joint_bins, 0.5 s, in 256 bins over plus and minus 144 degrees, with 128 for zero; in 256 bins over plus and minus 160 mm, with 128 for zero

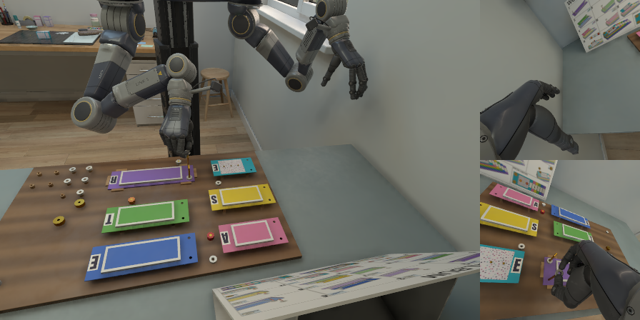R joints 39 44 -81 120 8 -113 88, 436 -142 870, 8 11 -99, 79 -61 0, 3, tips 18 33 107, 18 59 108, 7 44 68, -10 41 61, -22 40 55. L joints 48 58 -30 106 38 -111 13, 495 337 1032, 4 1 -100, -99 -10 -4, 96, tips 15 12 123, 21 -106 124, 4 -106 125, -13 -107 122, -28 -104 102. Torso joints 526. Base. Camera 1000 -305 1311, -67 41 -62, 47 88 8

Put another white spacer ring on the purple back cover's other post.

129 127 127 127 127 129 128 2 128 128 128 128 128 128 128 128 128 128 128 128 128 128 128 128 128 128 128 128 128 128 255 128 128 128 128 128 128 128 128 128 128 128 128 128 128 128 128 128 128 128
